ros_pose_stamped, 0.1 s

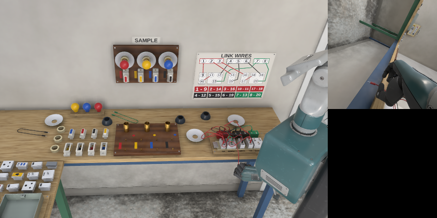R 278 -136 820, 85 -41 -33, 40 91 -10, 7, tips 17 31 106, 18 64 108, 6 43 74, -10 40 66, -21 39 59. Base. Camera -173 772 1916, 59 -51 -63, -63 -77 3
pose: {position: {x: 0.2785, y: -0.1364, z: 0.8197}, orientation: {x: 0.139, y: 0.802, z: -0.161, w: 0.558}}
gripper: {position: 0.0075}
thumb: {thumb_x: 0.0174, thumb_y: 0.0310, thumb_z: 0.1063}
index: {index_x: 0.0177, index_y: 0.0635, index_z: 0.1078}
middle: {middle_x: 0.0059, middle_y: 0.0435, middle_z: 0.0743}
ring: {ring_x: -0.0098, ring_y: 0.0402, ring_z: 0.0657}
little: {little_x: -0.0214, little_y: 0.0394, little_z: 0.0592}
base: {forward: 0.0000, left: 0.0000, turn_left: 0.000}

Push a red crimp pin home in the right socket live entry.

pose: {position: {x: 0.2905, y: -0.1436, z: 0.8115}, orientation: {x: 0.146, y: 0.779, z: -0.207, w: 0.574}}
thumb: {thumb_x: 0.0166, thumb_y: 0.0303, thumb_z: 0.1063}
index: {index_x: 0.0175, index_y: 0.0632, index_z: 0.1077}
middle: {middle_x: 0.0058, middle_y: 0.0437, middle_z: 0.0738}
ring: {ring_x: -0.0098, ring_y: 0.0402, ring_z: 0.0658}
little: {little_x: -0.0212, little_y: 0.0394, little_z: 0.0593}
base: {forward: 0.0002, left: 0.0001, turn_left: 0.000}
